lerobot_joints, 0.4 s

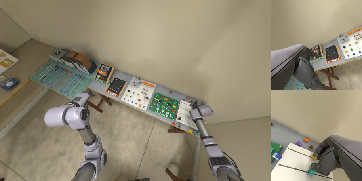R joints -8 33 81 4 -50 53, 398 -570 94, -3 0 -100, 72 -70 -3, 19, tips 15 30 124, 22 64 126, 5 64 125, -11 40 66, -27 38 60. L joints 8 -1 139 2 -106 -9, 428 265 373, 7 6 -100, -99 15 -6, 96, tips 15 12 123, 26 -105 124, 5 -106 125, -16 -106 122, -40 -102 103. Torso joints 738. Base. Head -6 64. Camera 221 -6 930, 43 -4 -90, -10 -100 0
{"right_j1.pos": -8.3, "right_j2.pos": 33.0, "right_j3.pos": 80.9, "right_j4.pos": 4.4, "right_j5.pos": -49.7, "right_j6.pos": 53.1, "right_grip.pos": 20, "right_thumb_x.pos": 14.9, "right_thumb_y.pos": 29.7, "right_thumb_z.pos": 124.3, "right_index_x.pos": 21.9, "right_index_y.pos": 63.8, "right_index_z.pos": 125.7, "right_middle_x.pos": 5.0, "right_middle_y.pos": 63.8, "right_middle_z.pos": 125.4, "right_ring_x.pos": -11.3, "right_ring_y.pos": 39.7, "right_ring_z.pos": 66.3, "right_little_x.pos": -27.1, "right_little_y.pos": 37.7, "right_little_z.pos": 60.0, "left_j1.pos": 7.8, "left_j2.pos": -0.9, "left_j3.pos": 138.8, "left_j4.pos": 1.8, "left_j5.pos": -106.3, "left_j6.pos": -9.2, "left_grip.pos": 100, "left_thumb_x.pos": 15.0, "left_thumb_y.pos": 12.2, "left_thumb_z.pos": 123.0, "left_index_x.pos": 25.9, "left_index_y.pos": -105.4, "left_index_z.pos": 124.4, "left_middle_x.pos": 5.0, "left_middle_y.pos": -106.2, "left_middle_z.pos": 125.3, "left_ring_x.pos": -16.1, "left_ring_y.pos": -106.3, "left_ring_z.pos": 121.7, "left_little_x.pos": -39.7, "left_little_y.pos": -101.9, "left_little_z.pos": 103.2, "t1.pos": 738.0, "forward.pos": 0.0, "left.pos": 0.0, "turn_left.pos": 0.0, "pan.pos": -5.7, "tilt.pos": 64.3}

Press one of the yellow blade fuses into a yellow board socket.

{"right_j1.pos": 0.4, "right_j2.pos": 35.8, "right_j3.pos": 65.1, "right_j4.pos": 22.1, "right_j5.pos": -35.3, "right_j6.pos": 26.0, "right_grip.pos": 21, "right_thumb_x.pos": 15.0, "right_thumb_y.pos": 29.2, "right_thumb_z.pos": 124.2, "right_index_x.pos": 21.6, "right_index_y.pos": 64.2, "right_index_z.pos": 125.8, "right_middle_x.pos": 5.0, "right_middle_y.pos": 63.4, "right_middle_z.pos": 125.5, "right_ring_x.pos": -11.4, "right_ring_y.pos": 39.7, "right_ring_z.pos": 66.4, "right_little_x.pos": -27.1, "right_little_y.pos": 37.7, "right_little_z.pos": 60.1, "left_j1.pos": 7.8, "left_j2.pos": -0.9, "left_j3.pos": 138.8, "left_j4.pos": 1.8, "left_j5.pos": -106.4, "left_j6.pos": -9.2, "left_grip.pos": 100, "left_thumb_x.pos": 15.0, "left_thumb_y.pos": 11.9, "left_thumb_z.pos": 123.1, "left_index_x.pos": 25.9, "left_index_y.pos": -105.4, "left_index_z.pos": 124.4, "left_middle_x.pos": 5.0, "left_middle_y.pos": -106.2, "left_middle_z.pos": 125.3, "left_ring_x.pos": -16.1, "left_ring_y.pos": -106.3, "left_ring_z.pos": 121.7, "left_little_x.pos": -39.5, "left_little_y.pos": -102.2, "left_little_z.pos": 103.5, "t1.pos": 738.0, "forward.pos": 0.1, "left.pos": 0.1, "turn_left.pos": 0.0, "pan.pos": -5.7, "tilt.pos": 64.3}
